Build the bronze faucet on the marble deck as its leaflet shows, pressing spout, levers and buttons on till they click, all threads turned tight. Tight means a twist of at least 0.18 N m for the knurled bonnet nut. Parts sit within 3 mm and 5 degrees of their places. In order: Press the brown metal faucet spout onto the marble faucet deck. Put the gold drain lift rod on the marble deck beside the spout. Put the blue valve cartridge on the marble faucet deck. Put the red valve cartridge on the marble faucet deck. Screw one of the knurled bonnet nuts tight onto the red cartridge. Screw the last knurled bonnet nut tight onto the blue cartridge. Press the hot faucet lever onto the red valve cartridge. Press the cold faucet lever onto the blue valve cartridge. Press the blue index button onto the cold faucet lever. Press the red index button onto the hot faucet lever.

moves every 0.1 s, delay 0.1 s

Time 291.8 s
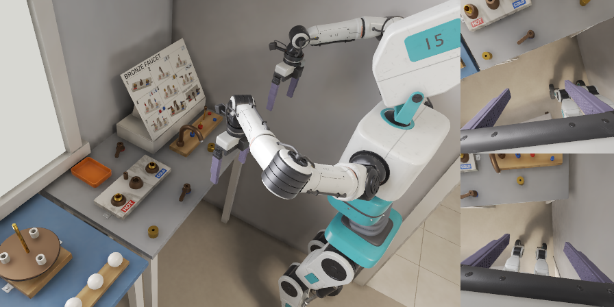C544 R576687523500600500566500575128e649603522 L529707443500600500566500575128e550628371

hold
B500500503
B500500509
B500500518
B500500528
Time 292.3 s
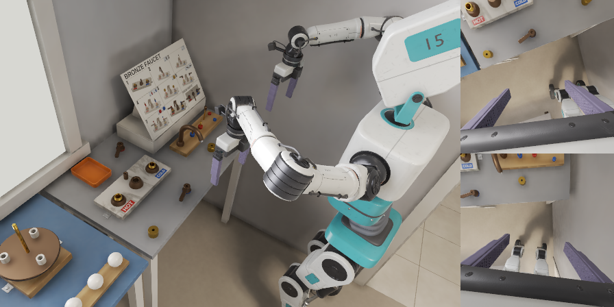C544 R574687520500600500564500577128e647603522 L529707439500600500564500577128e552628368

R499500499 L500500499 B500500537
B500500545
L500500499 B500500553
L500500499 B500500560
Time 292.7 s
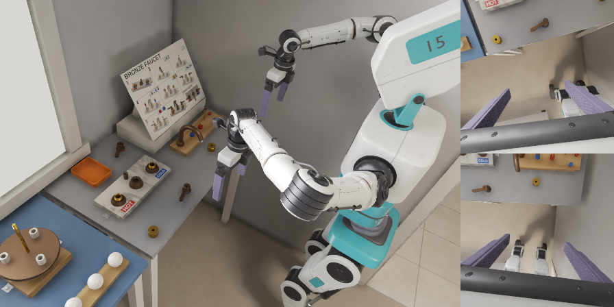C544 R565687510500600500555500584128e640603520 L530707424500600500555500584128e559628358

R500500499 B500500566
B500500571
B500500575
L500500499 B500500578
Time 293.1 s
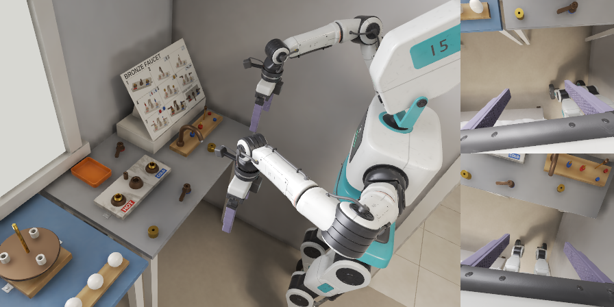C544 R552687485500600500533500594128e620603512 L537707394500600500533500594128e583628335

B500500580
B500500581
B500500580
B500500579
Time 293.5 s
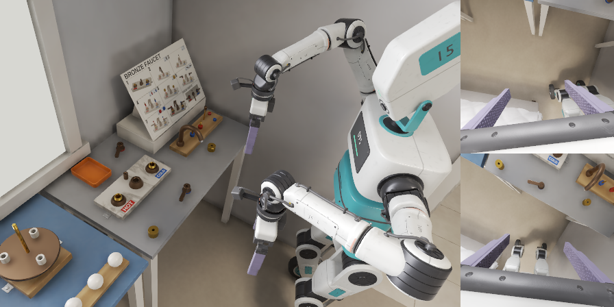C544 R544687461500600500513500599128e607603503 L550707368500600500513500599128e604628322

B500500577
B500500574
B500500569
L500500501 B500500564
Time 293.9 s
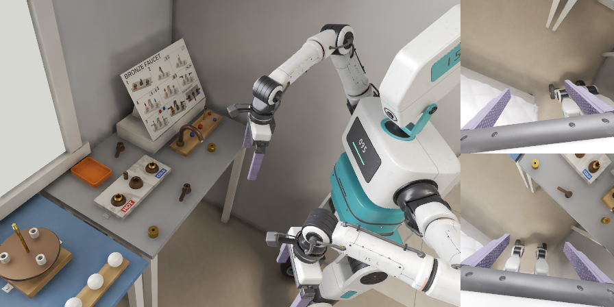C544 R543687431500600500487500599128e592603485 L572707343500600500487500599128e640628311

B500500557
B500500550
B500500543
B500500535
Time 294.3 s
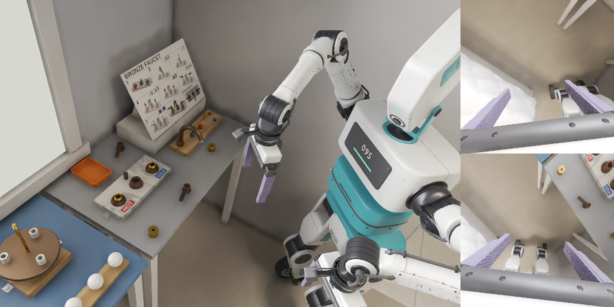C544 R546687414500600500473500596128e587603476 L587707331500600500473500596128e656628309

R500500501 B500500525
L499500501 B500500516
R499500501
R499500501 B504500501
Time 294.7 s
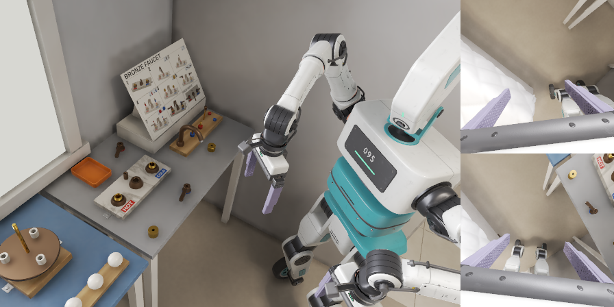C544 R548687406500600500466500594128e584603470 L594707326500600500466500594128e667628309

L499500500 B512500499
B521500500
B530500501
B538500501
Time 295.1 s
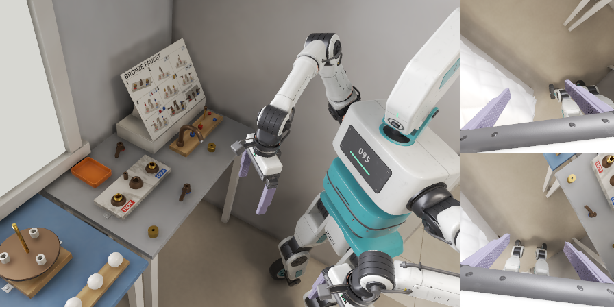C544 R542687405500600500466500594128e579603469 L588706324500600500466500594128e662628308

B546500500
B552500500
B558500500
B562500501
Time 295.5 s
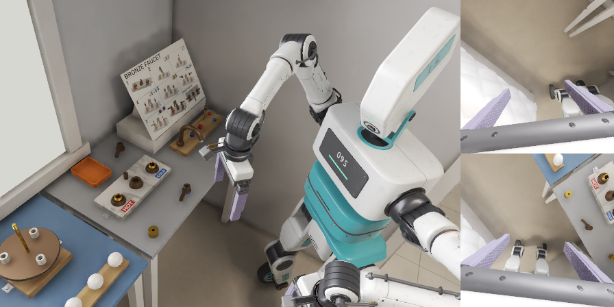C544 R519687396500600500466500594128e555603460 L565707316500600500466500594128e638628299

B566500501
B568500500
B569500500
L500500500 B569500500
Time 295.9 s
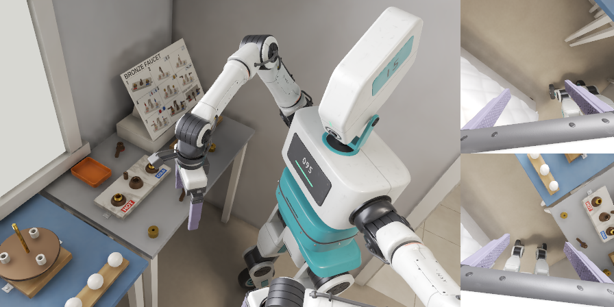C544 R491687386500600500466500594128e527603450 L538707306500600500466500594128e610628289

B568500501
B565500501
B561500500
B557500500
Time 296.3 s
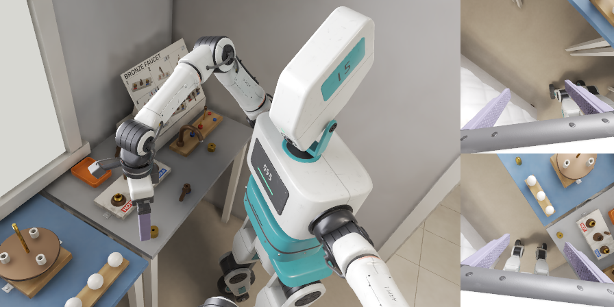C544 R464688376500600500466500594128e500603440 L511707296500600500466500594128e583628279

B551500500
B544500500
B537500500
B529500501
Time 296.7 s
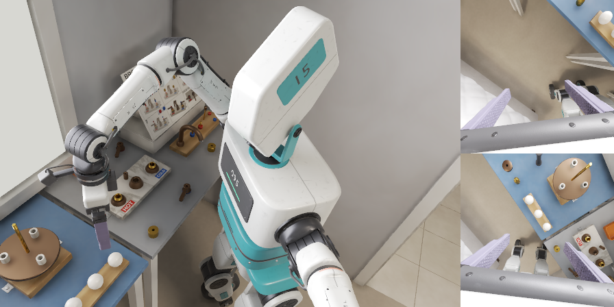C544 R447688370500600500466500594128e485603434 L493707290500600500466500594128e568628274

B520500500
B510500500
B503500498
B500500490
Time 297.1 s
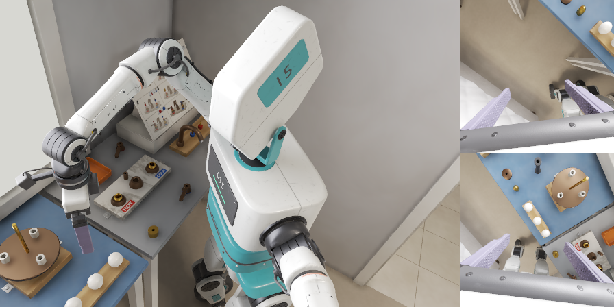C544 R440688367500600500466500594128e476603431 L486707287500600500466500594128e559628271

B500500477
B500500464
R499500501 L498500501 B500500453
R500500502 B500500444
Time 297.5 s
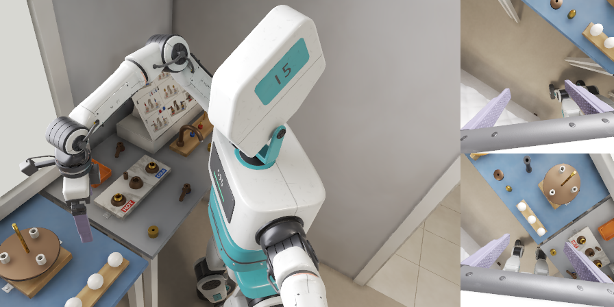C544 R437687379500600500476500597128e479603439 L476707295500600500476500597128e546628271

B501500436
B501500430
L499500501 B500500426
B500500424
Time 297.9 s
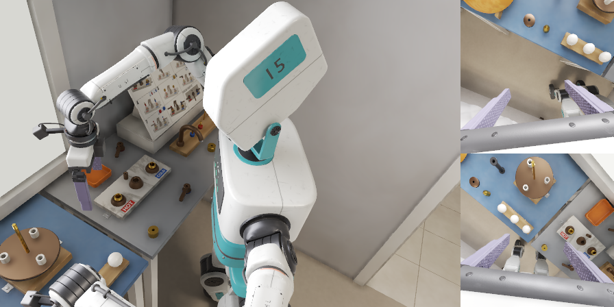C544 R435688404500600500496500600128e489603454 L455707314500600500496500600128e519628275

B500500425
B500500428
B500500432
B500500439
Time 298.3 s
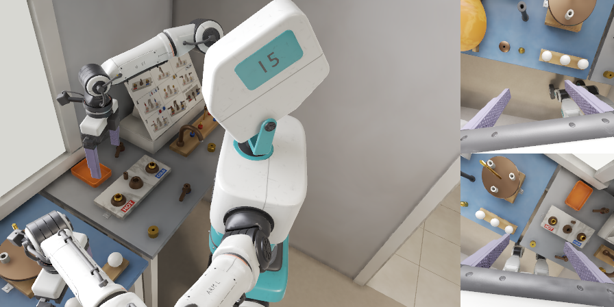C544 R438688430500600500519500598128e502603467 L438707338500600500518500598128e491627286

B500500448
L500500499 B500500458
B500500470
B500500482
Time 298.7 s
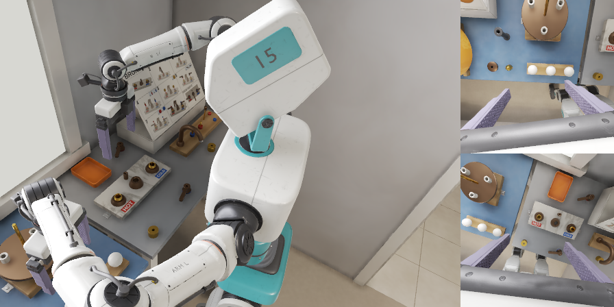C544 R443688445500600500531500595128e511603473 L430706353500600500531500595128e477627295

R499500499 L501500499
R499500498 L501500498
hold
hold
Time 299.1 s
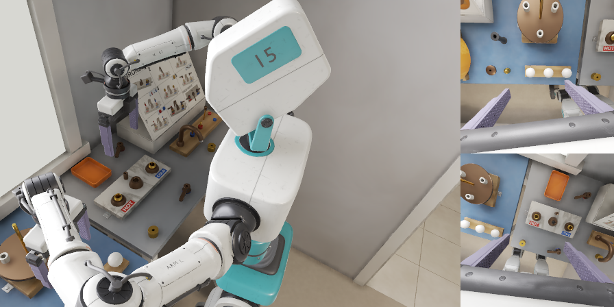C544 R443688446500600500532500595128e511603473 L430707354500600500532500595128e476628296

hold
hold
R500503500e500503500 L500503500e500503500
R500511500e500511500 L500511500e500511500
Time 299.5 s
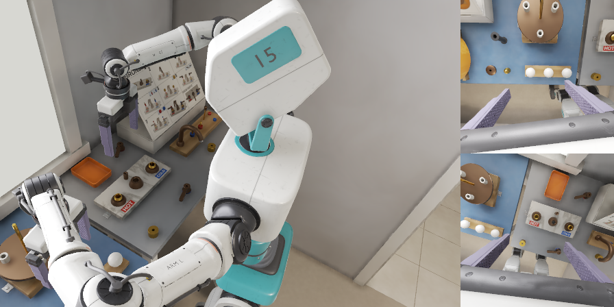C544 R443688446500600500532500595128e511603473 L430707354500600500532500595128e476628296

R500518500e500518500 L500518500e500518500
R500520500e500521500 L500520500e500521500
R500517500e500518500 L500517500e500518500
R500510500e500511500 L500510500e500510500
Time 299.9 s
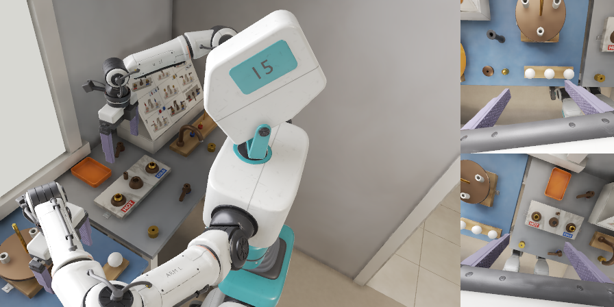C544 R444696446500600500532500595128e511611473 L430715354500600500532500595128e476636296

hold
hold
L500500500
hold
R500500500500500500460
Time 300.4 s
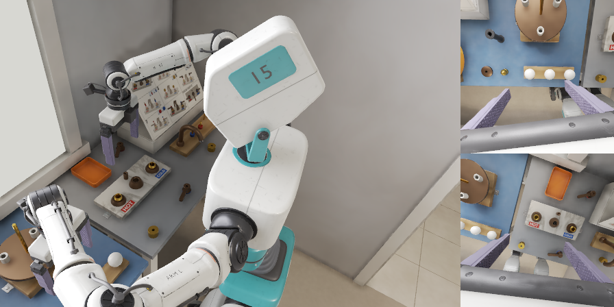C544 R444697446500600500532500595128e511612473 L430716354500600500532500595128e476637296

R502501504500500500460
R505504510500501500460e503501515
R511509523e506504532
R518514536500502500460e511507547
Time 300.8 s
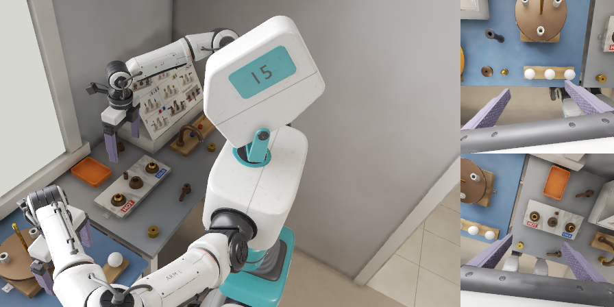C544 R445698449500600500533500594105e512612476 L430716354500600500532500595128e476637296

R523517545500502500466e517512557
R525519550500502500500e520520562
R526520552500503501500e523529563
R526521553501503500500e526536561
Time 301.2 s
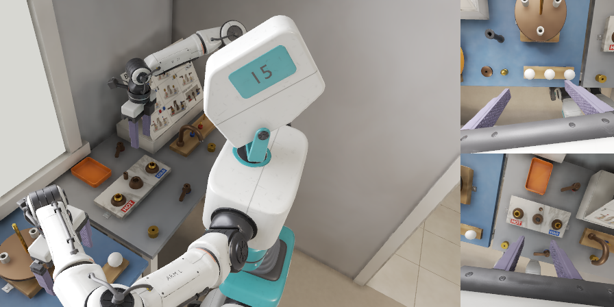C544 R455706469499600500536501593060e518618500 L430716354500600500532500595128e476637296

R526521553501503500500e529541555
R526521553501503500500e533537545
R526520553500503500500e536535537
R526520552500503500500e538532530
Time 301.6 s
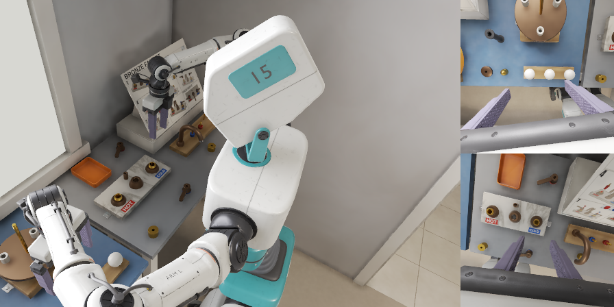C544 R467716496498600500541501591060e535638528 L430716354500600500532500595128e476637296

R527521552501503500500e539534525
R526520553501503500500
R525519551501503500500
R523518547e532527510
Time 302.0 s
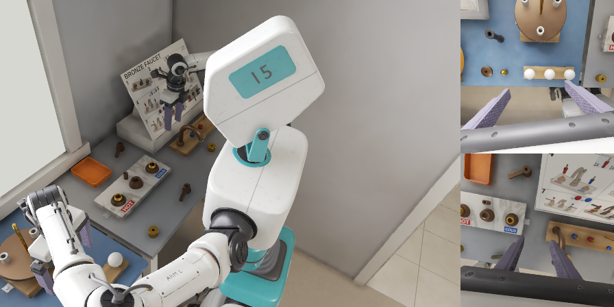C544 R478725519497600500545501589060e552651537 L430716354500600500532500595128e476637296

R518515537501502500500e524521506
R512510525
R506504513
R503502504
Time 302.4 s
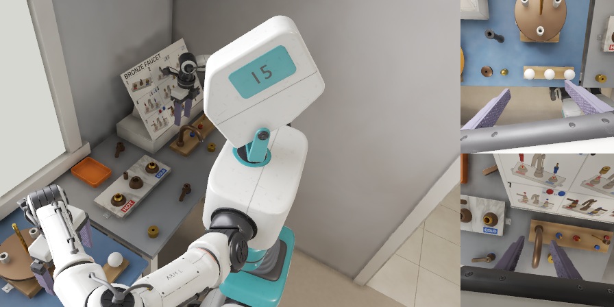C544 R483729530497600501547501588060e560658539 L430716354500600500532500595128e476637296

hold
R500500500
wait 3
R499500500
hold
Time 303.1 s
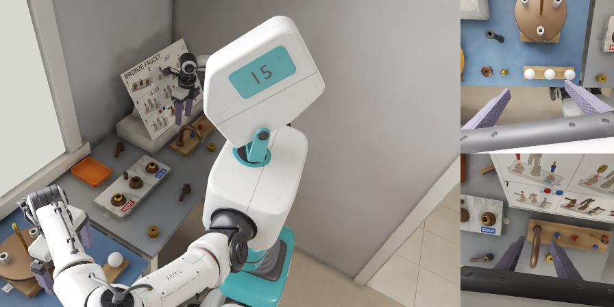C544 R484729531497600501547500588060e560658539 L430716354500600500532500595128e476637296

hold
hold
R500504500
R500511500
R499520500500501500500
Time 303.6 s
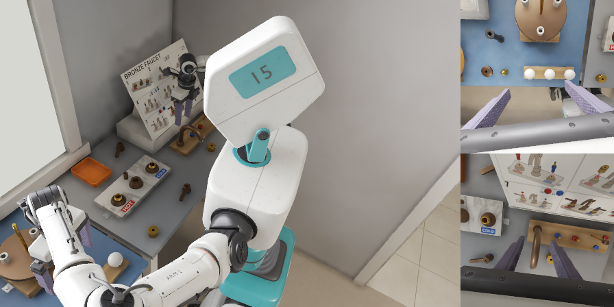C544 R483731531497600501547500588060e560658539 L430716354500600500532500595128e476637296

R499526501
R499530501
R499532501
R499532501
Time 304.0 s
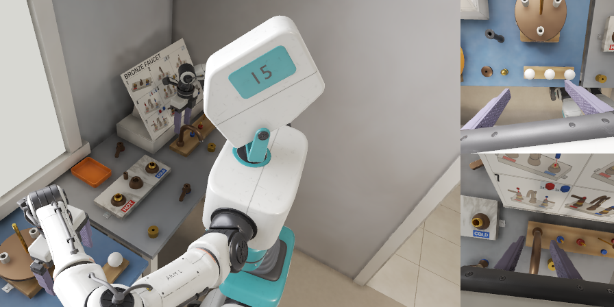C544 R483742531497600501547500588060e558660539 L430716354500600500532500595128e476637296

R499530501
R499523500
R499514500
R500506500
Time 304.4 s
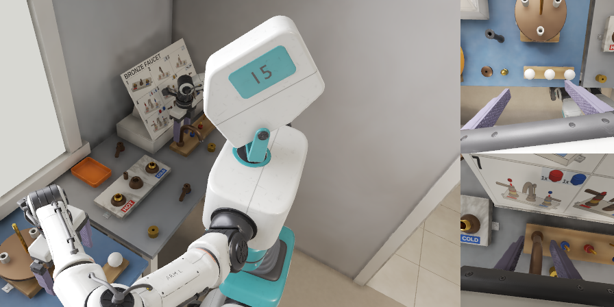C544 R482754531497600501547500588060e555663540 L430716354500600500532500595128e476637296

hold
R500500500
hold
R500500500501500500460
R500500500501500500460
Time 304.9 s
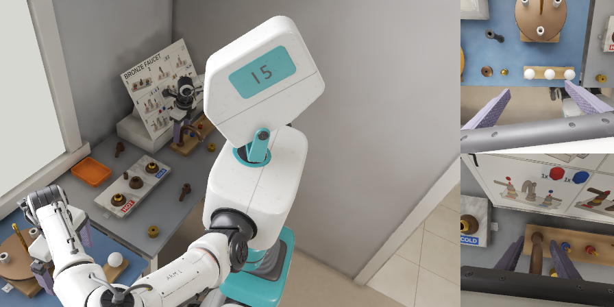C544 R482755531497600501547500588060e555664540 L430716354500600500532500595128e476637296

R500499500500500500460
R500499500500500500460
R500500500500500500465
hold
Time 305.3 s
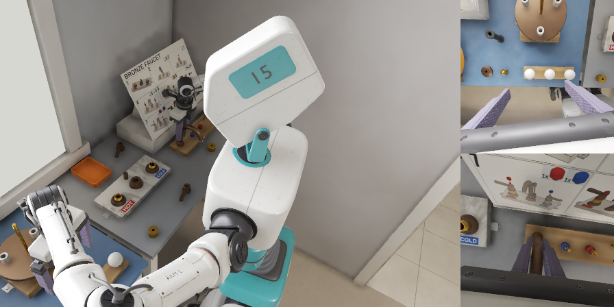C544 R482755531497600502547500588021e555664540 L430716354500600500532500595128e476637296

hold
hold
R500499500
R500493500
R500486500
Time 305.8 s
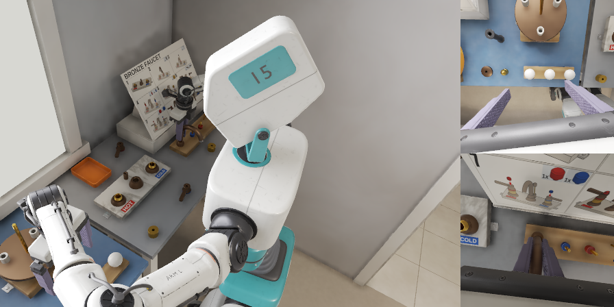C544 R482754531497600502547500588021e556663540 L430716354500600500532500595128e476637296

R500477500
R498474498
R492476488
R485482476
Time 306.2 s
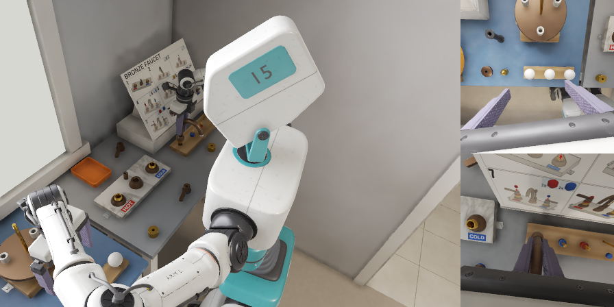C544 R481744529497600502547500588021e556661539 L430716354500600500532500595128e476637296

R478487463500500499500
R472490454499500499500
R470492450
R469494449499500499500e454488485
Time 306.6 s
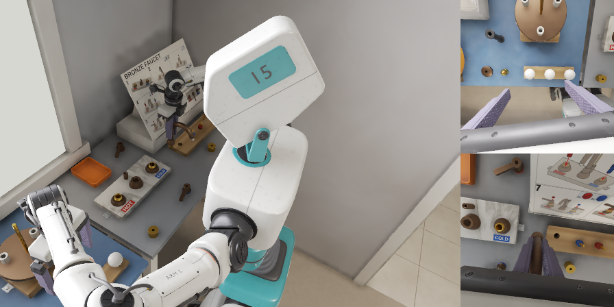C544 R470739510498600502548499588021e540657536 L430716354500600500532500595128e476637296

R469497449e453489481
R469498449e454492478
R469499449499500500500e456495475
R470501450e457498472
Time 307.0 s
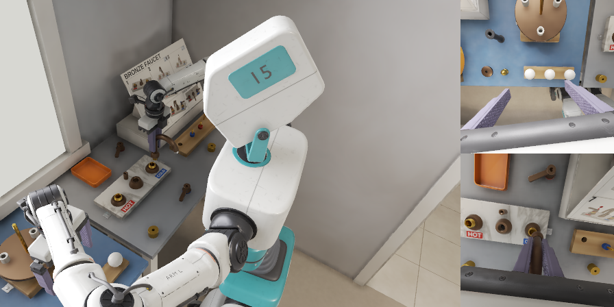C544 R459738491499600502548499588021e524653529 L430716354500600500532500595128e476637296

R472503454499499500500e461501471
R475504459e467502472
R482505471499500500500
R490506483
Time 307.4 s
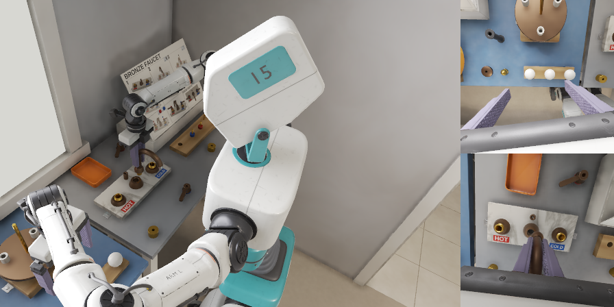C544 R447740470500600501547499588021e505654513 L430716354500600500532500595128e476637296

R496504493
hold
hold
hold
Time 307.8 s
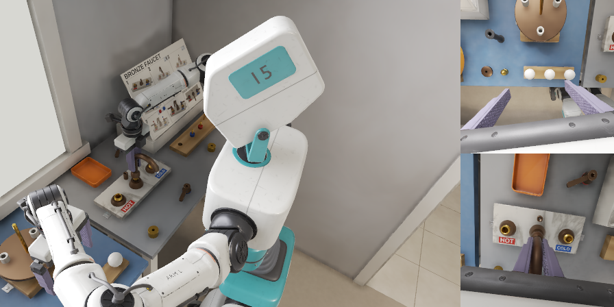C544 R446742468500600500547500588021e504654512 L430716354500600500532500595128e476637296

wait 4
R500503501
R500507501
R500511500
R500512500
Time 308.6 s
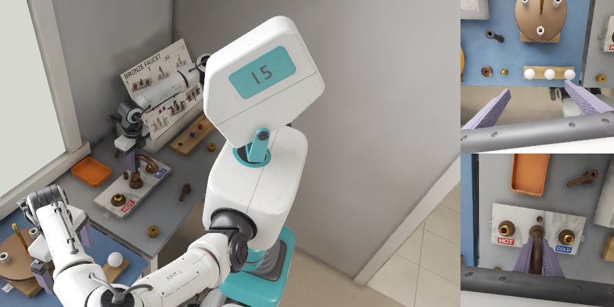C544 R446744469500600500547500588021e503656512 L430716354500600500532500595128e476637296

R500512500
R500512500
R500511500
R500509500
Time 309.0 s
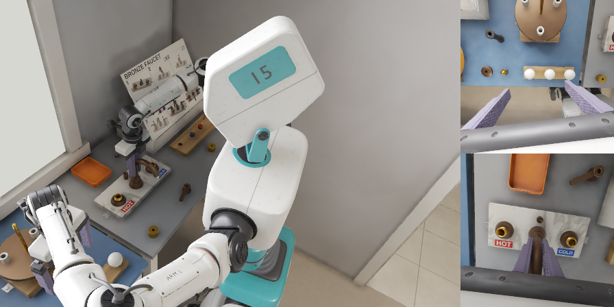C544 R446749469500600500547500588021e503658512 L430716354500600500532500595128e476637296

R500512501
R500515501
hold
R500515501
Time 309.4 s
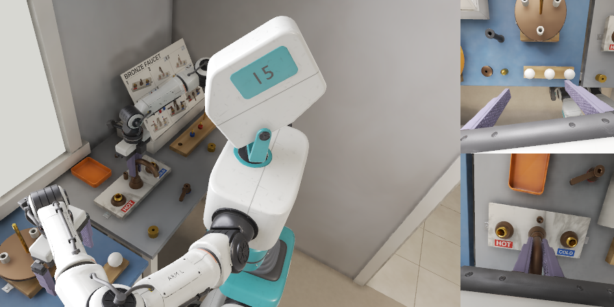C544 R446749469500600500547500588021e502659512 L431716354500600500532500595128e476637296

hold
R500515501500500500500
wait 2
R500510500
R500506500
R500502500
